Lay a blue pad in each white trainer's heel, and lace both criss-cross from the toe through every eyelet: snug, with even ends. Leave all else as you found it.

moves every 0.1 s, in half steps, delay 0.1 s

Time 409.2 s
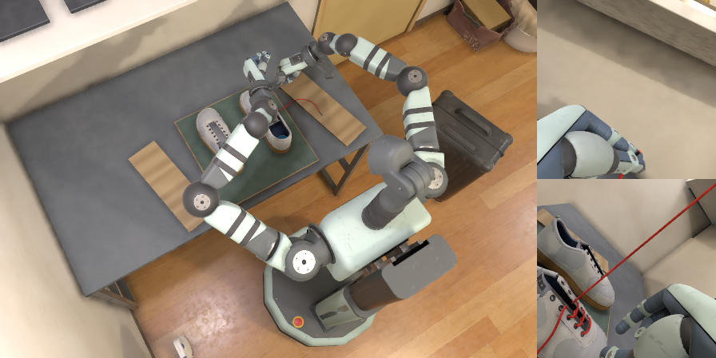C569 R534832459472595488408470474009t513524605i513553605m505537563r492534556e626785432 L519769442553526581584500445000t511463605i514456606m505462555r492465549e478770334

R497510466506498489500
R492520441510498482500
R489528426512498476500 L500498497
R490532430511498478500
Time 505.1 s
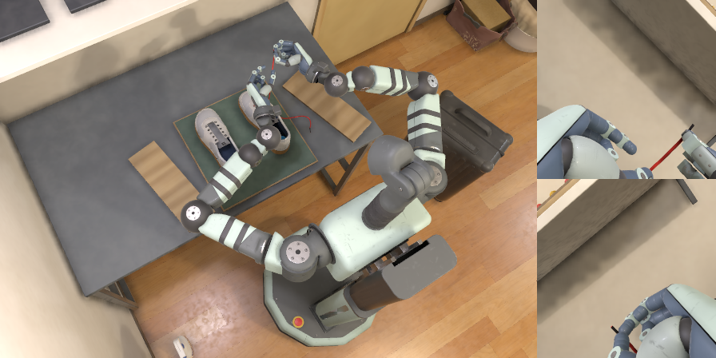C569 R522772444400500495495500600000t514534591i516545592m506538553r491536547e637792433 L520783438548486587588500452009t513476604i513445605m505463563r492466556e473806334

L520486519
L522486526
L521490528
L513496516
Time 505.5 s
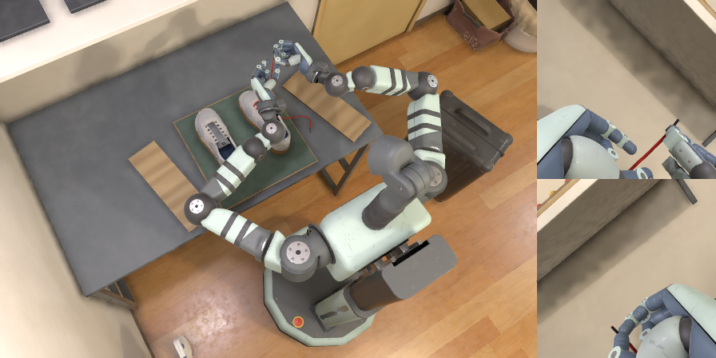C569 R522772444400500495495500600000t514534591i516545592m506538553r491536547e637792433 L524781443548486587588500452009t513476604i513445605m505463563r492466556e475805339

hold
L500498497
hold
hold
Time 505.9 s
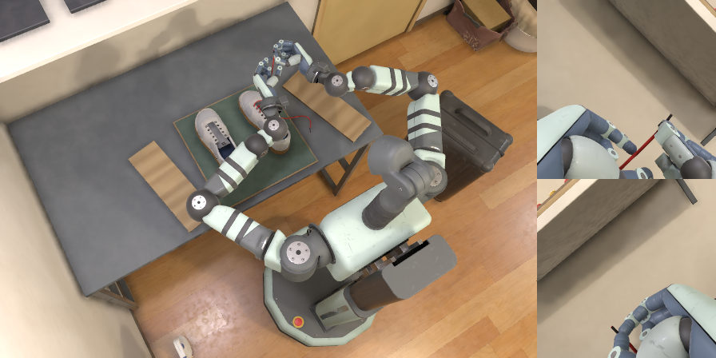C569 R522772444400500495495500600000t514534591i516545592m506538553r491536547e637792433 L525780444548486587588500452009t513476604i513445605m505463563r492466556e476805341

hold
Lt500497500i500502500
Lt500495500i500504500
hold
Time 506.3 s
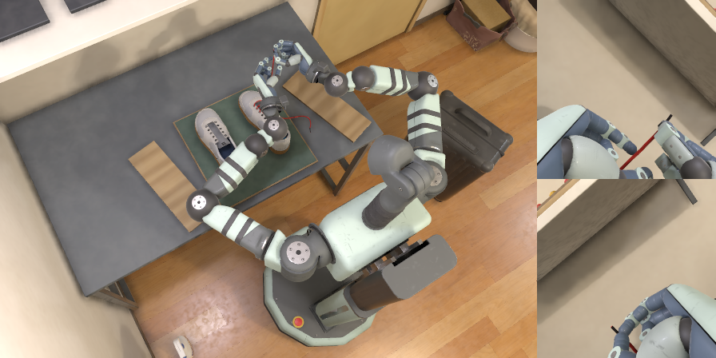C569 R522772444400500495495500600000t514534591i516545592m506538553r491536547e637792433 L525780444548486587588500452008t513475604i513446605m505463563r492466556e476805341

Lt500495500i501504500
Lt500496500i501504500
Lt500496500i501504500
Lt500496500i500504500
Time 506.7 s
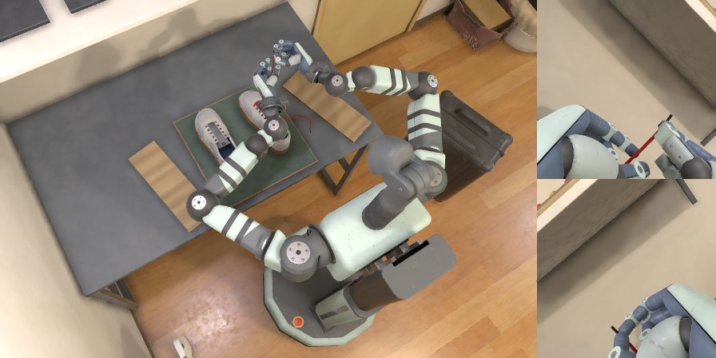C569 R522772444400500495495500600000t514534591i516545592m506538553r491536547e637792433 L525780444548486587588500452000t513469605i514451605m505463563r492466556e476805341

Lt500495500i500504500
Lt500495500i500504500
Li501504500
Lt500496499i501504499m500500499r500500499
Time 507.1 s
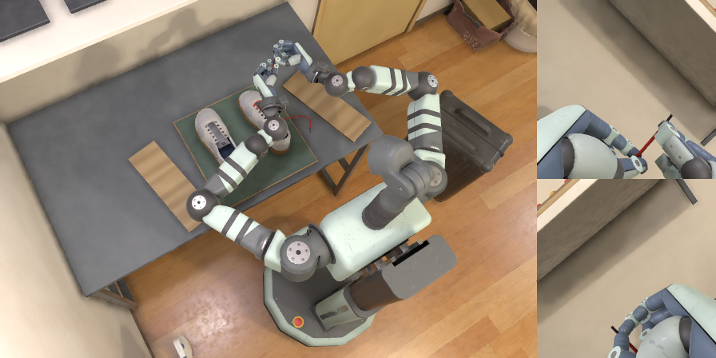C569 R522772444400500495495500600000t514534591i516545592m506538553r491536547e637792433 L525780444548486587588500452000t513465605i514454606m505463563r492466556e476805341

Lt500493497i501508497m500500497r500500498
Lt500492497r500500497
Li501507498m500500497
Lm500500497r500500498
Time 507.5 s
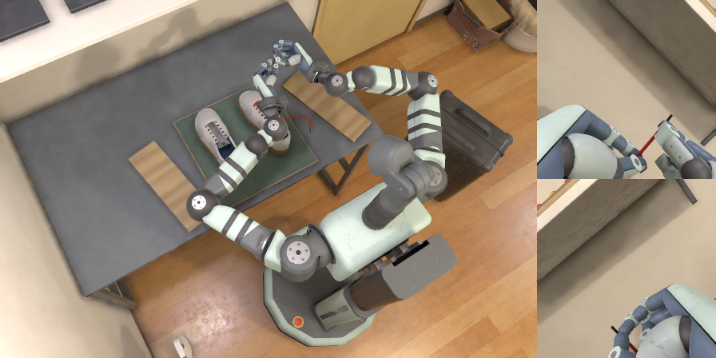C569 R522772444400500495495500600000t514534591i516545592m506538553r491536547e637792433 L525780444548486587588500452000t513464604i514456605m505463560r492466553e476805341

Lr500500498
Lm500500497r500500498
Rt501506497i501495499 Lr500499498
Rt501499505i499504508m500500501
Rt500480514i497524515m500499504r501499502 Lr500499499
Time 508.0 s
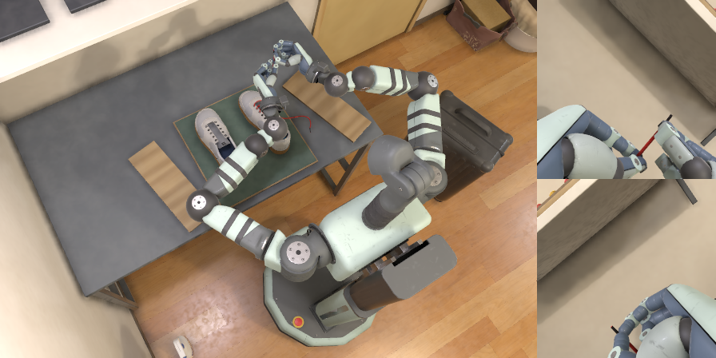C569 R522772444400500495495500600000t514534591i516545592m506538553r491536547e637792433 L525780444548486587588500452000t513464604i514456606m505463556r492466551e476805341

Rt501462513i497539511m499500506r501499504
Rt498462507i498537503m499499508r500499504
Rt499472500r500499505
Rt498486498i500509498r500499505
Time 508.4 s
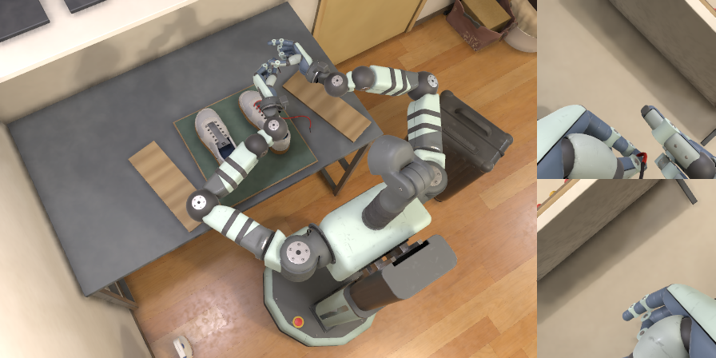C569 R522772444400500495495500600042t515504606i513580606m505537559r492535550e637792433 L525780444548486587588500452000t513464604i514456606m505463556r492465550e476805341

hold
hold
Rr500500501
hold
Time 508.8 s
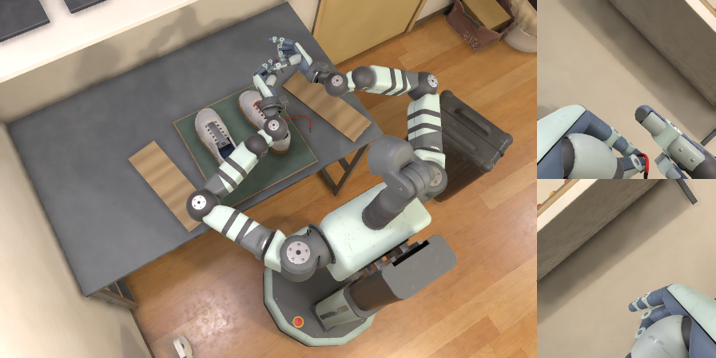C569 R522772444400500495495500600060t513490603i512589604m505537562r492534555e637792433 L525780444548486587588500452000t513464604i514456606m505463556r492465550e476805341

hold
hold
hold
hold
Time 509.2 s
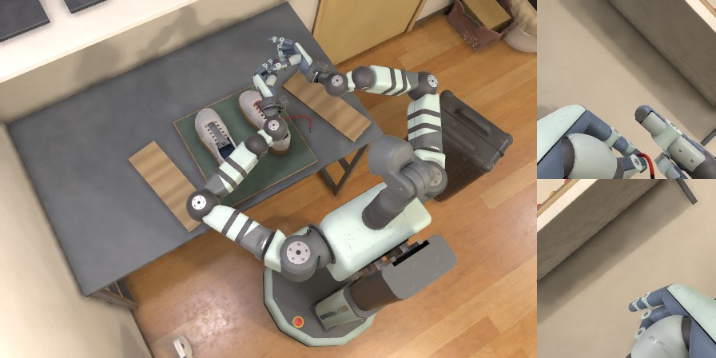C569 R522772444400500495495500600060t513490603i512589604m505537562r492534555e637792433 L525780444548486587588500452000t513464604i514456606m505463556r492465550e476805341

hold
R517498498t500503501i500492502 L488502498499500504500
R536500501502498501500t500506501i500488501 L474506500496502507500
R549508507508492496500t500509501i500487501 L452512499491504514500e484500469
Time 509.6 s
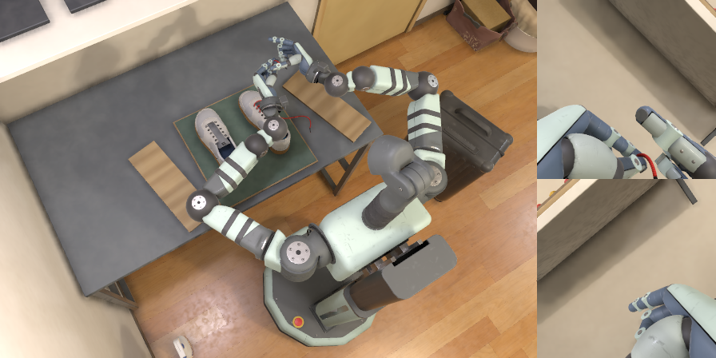C569 R523772444400500494494500600059t513490604i513587604m505537562r492534555e638792433 L524781444548487587588500452000t513464604i514456606m505463556r492465550e476804341

R554520511516486493500t499511500i500488500 L433518499488506518500e479496457
R546528517525482489500t499511500i500490500 L416526501484508523500e477486450
R533532517529478487500t500511500i500489500 L409526503481508526500e482484456
R524536518530476486500t500511500i500489500 L412528503480508527500e487486466
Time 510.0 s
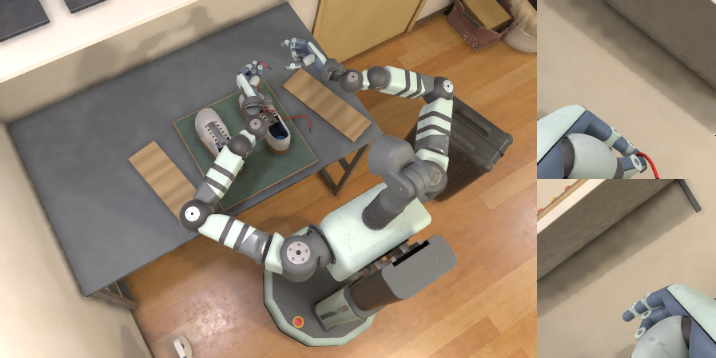C569 R533776446401506486486490599038t512502605i513571605m505537562r492534555e651795430 L511785445552500585585507448000t513464604i514456606m505463556r492465550e472803332

R522536518530476486500t500510500i500489500 L423530502481510526500e489484473
R523534519530478486500t500509500i500495500 L440532497481510526500
R523534516530476486500t500509500i500495500 L457532496481508526500
R523532516530476486500t500510500i500495500 L471534494480508527500
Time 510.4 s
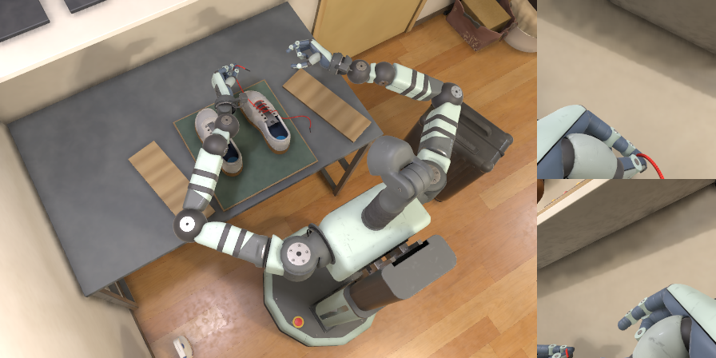C569 R538784450406520473468472591020t512514605i513559605m505536562r492534555e659798428 L495792446555522581579516441000t513464604i514456606m505463556r492465550e469800325

R521534515530476486500t500502499i500494499 L478534495481508529500
R520534514528478485500t500500499i500498500 L485536493481510529500
R515534513528478485500t500501500i500499500 L491536492481510526500
R512534510529476487500t500502500i500499500 L494536492481508526500
